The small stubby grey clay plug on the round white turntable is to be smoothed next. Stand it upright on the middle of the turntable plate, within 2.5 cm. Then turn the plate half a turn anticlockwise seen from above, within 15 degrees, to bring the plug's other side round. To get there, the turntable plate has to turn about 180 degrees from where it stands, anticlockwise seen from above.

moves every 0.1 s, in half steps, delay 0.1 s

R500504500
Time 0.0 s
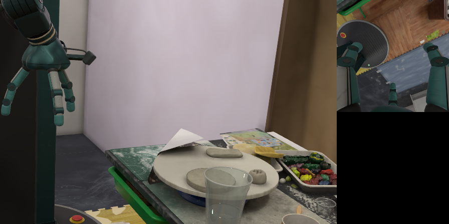C517 R441587513503600490451493413148t500416653i573542653m427542653e420504563

R520500498497498496500t500506500i495497500m505497500
R548494497495492493500t500512500i490494500m510494500
R574490494490488490500t500511500i490494500m510494500
R590490491490486488500t500509500i491495500m509495500
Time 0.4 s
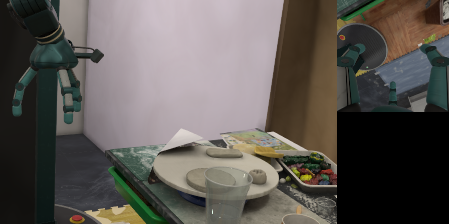C517 R450585512507599487455491411130t500427653i563537653m437537653e420504563

R598490492489484486500t500506500i491495500m509495500
R600488492487484484500t500505500i491495500m509495500
R600488492487484484500t500505500i491495500m509495500
R600490492489484484500t500507500i491495500m509495500
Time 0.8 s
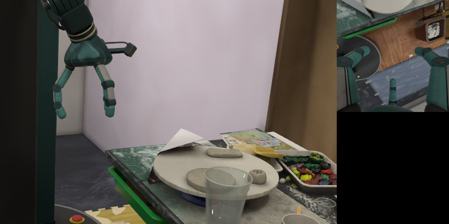C517 R472582511519596479464487408109t500434653i553531653m447531653e421504559

R600490490489484484500t500508500i491495500m509495500
R600492490489484484500t500508500i490494500m510494500
R602492491487484486500t500508500i491495500m509495500
R602492491487484486500t500508500i496498500m504498500
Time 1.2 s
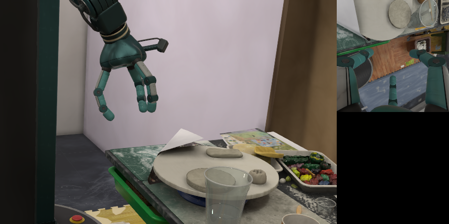C517 R494580509531591474474482405086t500444653i542524653m458524653e428503552

R600494492489484484500t500508500i497498500m503498500
R600494492489484484500t500509500
R600496490489484486500t500508499i486492497m514492497
R600496490489484486500t500502500i499499500m501499500
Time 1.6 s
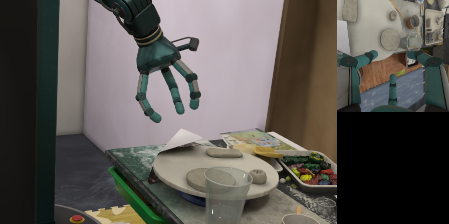C517 R516578507544585470482476405071t500455653i537521652m463521652e440500545

R590496491489486486500t500501500i502501500m498501500
R578498494490488488500
R550500497495492493500
R520502498
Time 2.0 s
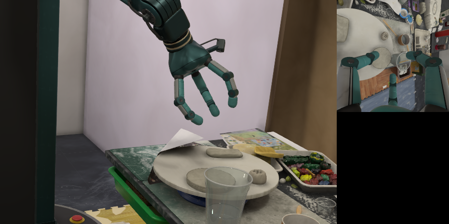C517 R533576506553579469488470405072t500455653i538522652m462522652e452494539

hold
hold
hold
hold
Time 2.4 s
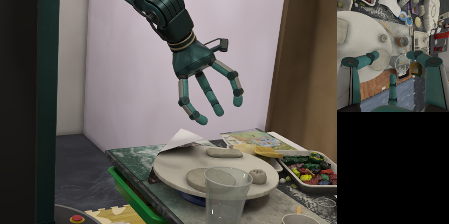C517 R533576506554579469489470405072t500455653i539522652m461522652e453494539

hold
R504508497
R504510497
hold
hold
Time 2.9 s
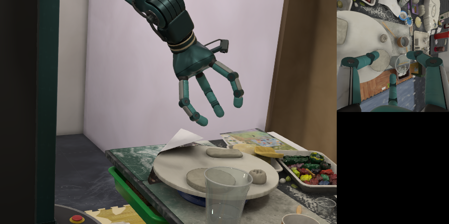C517 R533577506553579469489471405072t500455653i539522652m461522652e454494538

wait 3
Re491512506
hold
R502504500e485522509
Re484526511
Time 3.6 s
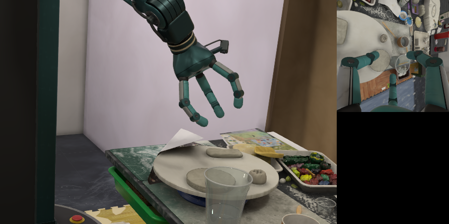C517 R533577506554579469489470405072t500455653i539522652m461522652e453496539

Re484530511
R502502498e484530511
Re484532511
Re484534511
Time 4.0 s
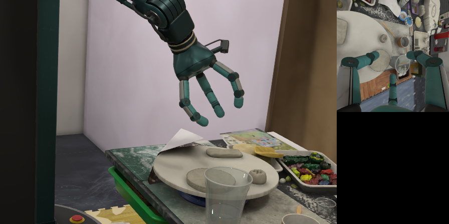C517 R533577506553579469489470405073t500455653i539522652m461522652e450502540

Re485536509
Re485540509
Re487540508
Re489542508
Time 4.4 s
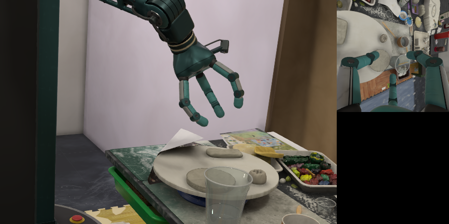C517 R533577505553579469489471405073t500455653i539522652m461522652e448510542

Re489544506
Re491544506
Re493544505
Re494544503
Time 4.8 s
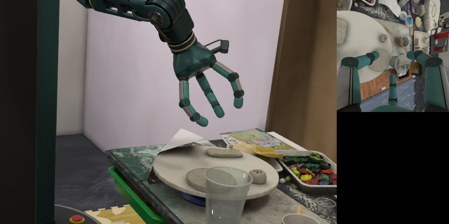C517 R533577505554579469489471405073t500455653i539522652m461522652e446520543

Re496544503
Re498542500
Re500542500
Re502540500
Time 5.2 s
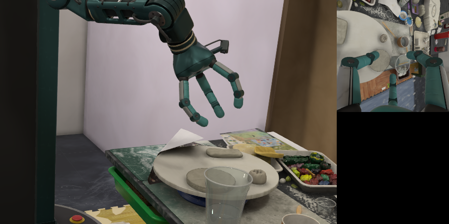C517 R533577505554579469489471405073t500455653i539522652m461522652e446529543

Re504540497
Re506540497
Re506540497
Re507538495
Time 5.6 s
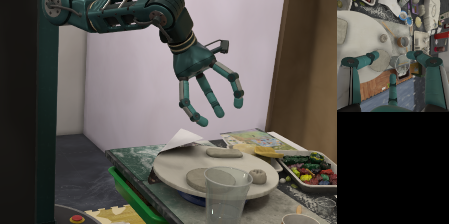C517 R533577505554579469489471405073t500455653i539522652m461522652e446538543

Re509536494
Re509536494
Re511536492
Re513536492
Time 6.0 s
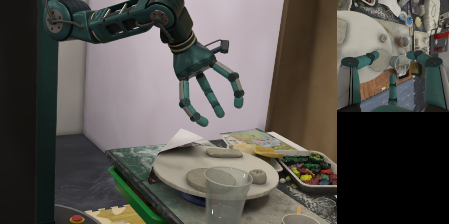C517 R533577505554579469489470405073t500455653i539522652m461522652e448546542

Re513536492
Re514534489
Re516532489
Re516532489
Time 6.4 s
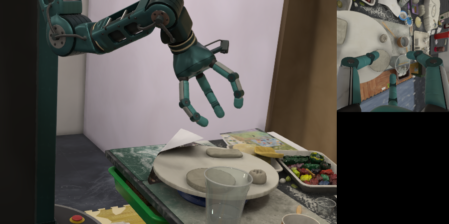C517 R533577505554579469489471405073t500455653i539522652m461522652e450554541

Re518532488
Re516526489
Re515520491
Re513516492
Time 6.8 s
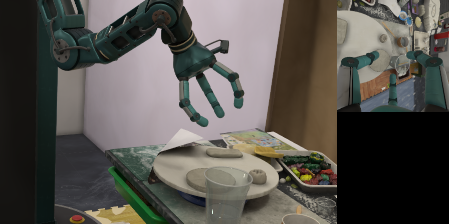C517 R533577505554579469489470405073t500455653i539522652m461522652e452560539

R500504500e513514492
Re511512492
Re511510492
R502504500
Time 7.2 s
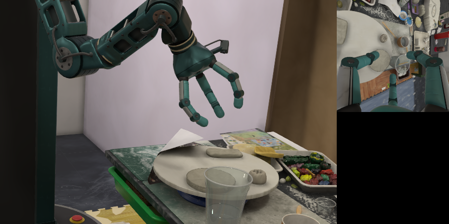C517 R533577505554579469489471405073t500455653i539522652m461522652e454564538

Re509504494
hold
hold
hold
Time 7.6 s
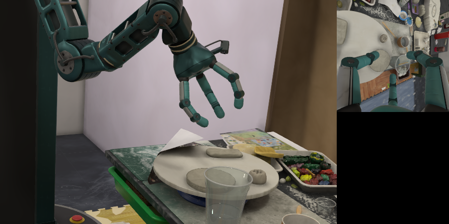C517 R533577505554579469489471405073t500455653i539522652m461522652e455565537

hold
R518520501498490500500
R537538501494480501500
R551550501492472499500
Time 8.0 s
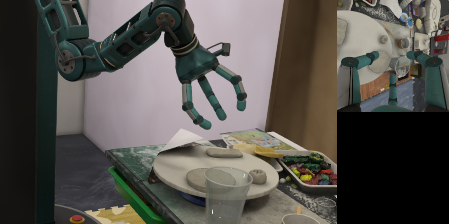C517 R537581506555578471496469405073t500455653i539522652m461522652e456564537

R557556502492468499500
R555560502492468501500
R553558502492470501500
R543550502494474501500
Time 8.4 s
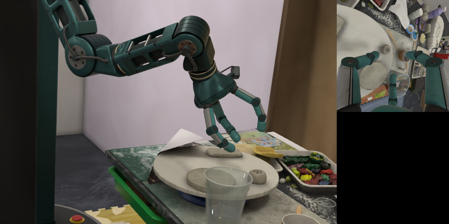C517 R549593506561577480518463409073t500455653i539522652m461522652e463559535

R531538502496480501500
R516522501498490498500
hold
R498504500500500500500
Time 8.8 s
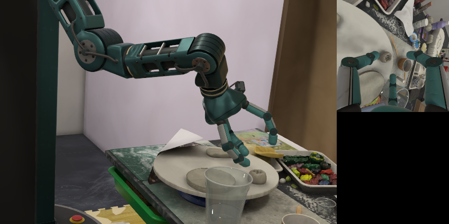C517 R554598507563576484526461412073t500455653i539522652m461522652e466557534

hold
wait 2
R500500500
hold
hold
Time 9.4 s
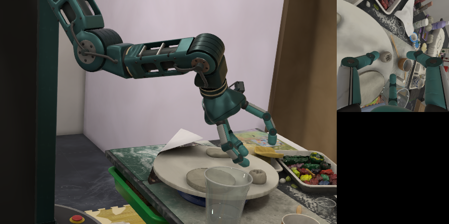C517 R554597507562577484526461412073t500455653i539522652m461522652e466557534

hold
R509518496t500502500i499499500m501499500
R519534494t500505499i494497499m506497499
R525540493t500502500i498499500m502499500
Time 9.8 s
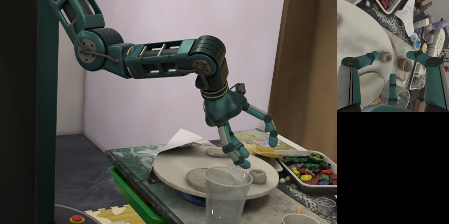C517 R555601506562577485526461411069t500457653i537521652m463521652e467556533

R527538493t500505500i496498500m504498500
R523534494t500505500i496498500m504498500
R515526495t500505500i496498500m504498500
R508516499t500505500i496498500m504498500
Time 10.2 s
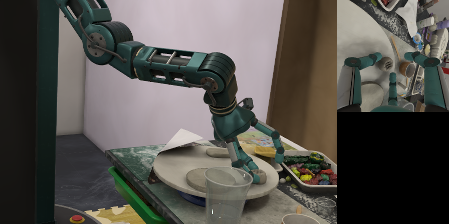C517 R560608505562577484526461412058t500463652i533519652m467519652e472551531

R502508500t500505500i496498500m504498500
R498506500t500505500i496498500m504498500
Rt500505500i496498500m504498500
R498504498t500505500i496498500m504498500
